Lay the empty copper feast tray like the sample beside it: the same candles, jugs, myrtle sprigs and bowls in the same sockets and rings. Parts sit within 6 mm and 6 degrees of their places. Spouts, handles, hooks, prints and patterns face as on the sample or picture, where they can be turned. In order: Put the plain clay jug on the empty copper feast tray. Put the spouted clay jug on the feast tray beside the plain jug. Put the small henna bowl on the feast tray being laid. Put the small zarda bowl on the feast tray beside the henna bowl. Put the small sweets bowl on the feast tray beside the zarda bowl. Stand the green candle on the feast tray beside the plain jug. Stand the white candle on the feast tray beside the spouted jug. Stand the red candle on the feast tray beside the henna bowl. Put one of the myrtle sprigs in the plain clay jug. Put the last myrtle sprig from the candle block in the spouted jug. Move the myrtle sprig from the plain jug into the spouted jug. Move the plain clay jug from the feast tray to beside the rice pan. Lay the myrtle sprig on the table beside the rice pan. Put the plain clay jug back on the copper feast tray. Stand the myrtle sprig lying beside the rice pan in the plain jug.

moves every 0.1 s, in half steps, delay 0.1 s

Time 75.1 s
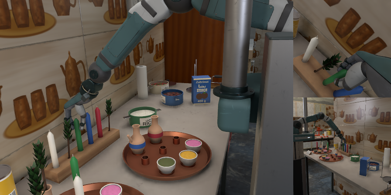C519 R428598462500600500407500537017t515530624i524563625m506561626e521491430

Rt500499500i500495500m500494500
Rt500504499i500499500m500498499
Rt501513496i499496498m500496497
R502498500t502517495i499496498m500496497
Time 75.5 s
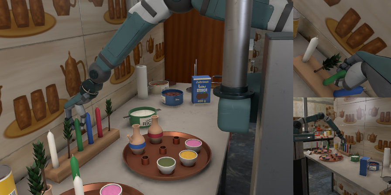C519 R428598462500600500407500537014t515530624i524560625m506558626e521491430

R500486500i499495498m500495497
R500470500t501514496i499493498m500493497
R502446500t501514496i499492498m500492497
R504424501
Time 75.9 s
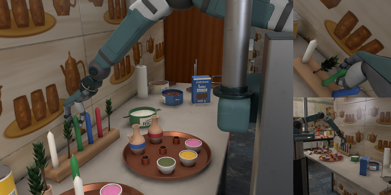C519 R428592462500600500407500537012t516532624i524561625m507558625e522487429

R517408505500502500500t501516495i498491497m499491496
R535404509500504500500t501519493i498490496m499490495
R558414514500506500500t502520493
R577428518500508498500
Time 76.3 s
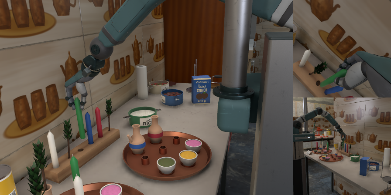C519 R435574464499600500408499539011t515532624i524560625m506558625e530472428

R590446522500510498500
R597458525500510498500
R601470526500512498500
R606478527500512498500
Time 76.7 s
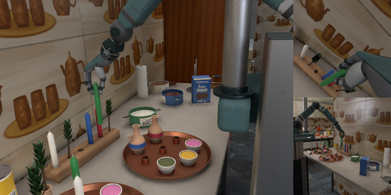C519 R454564469500600500411500546011t515533624i524560625m506558625e544458427

R608484526500514498500
R606488527500514500500
R606492529500516500500
R609496530500516498500
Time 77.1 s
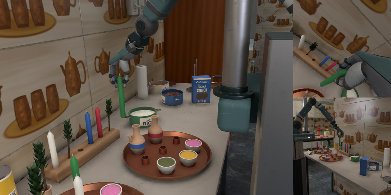C519 R473562473499600500416499554011t515533624i524560625m506558625e553451426

R609500530500518498500
R609502530500518498500
R608508528500520498500
R608514528500520498500
